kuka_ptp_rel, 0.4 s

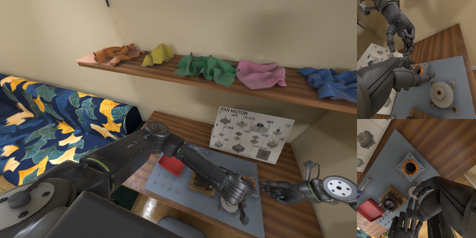R joints 83 80 -115 112 113 -47 103, 383 -255 218, 0 94 -34, 0 -34 -94, 35, tips 12 16 104, 20 63 105, 6 63 105, -8 33 55, -18 33 50. L joints 64 2 -104 105 28 -65 64, 330 -175 175, 0 0 -100, -61 80 0, 55, tips 51 -34 98, 24 -102 96, 6 -100 105, -9 -37 82, -15 -34 64. Torso joints 841. Base. Camera 130 24 753, 66 23 -71, 33 -94 0

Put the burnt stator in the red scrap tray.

R: GRIP(34.4)
L: GRIP(43.4)
L: SET_thumb({thumb_x 0.0, thumb_y -10.9, thumb_z -7.8})
L: SET_index({index_x 1.3, index_y -7.0, index_z -7.7})
L: SET_middle({middle_x 0.1, middle_y -11.3, middle_z -10.6})
L: SET_ring({ring_x -4.9, ring_y -48.8, ring_z -18.0})
L: SET_little({little_x -16.3, little_y -48.7, little_z -10.1})
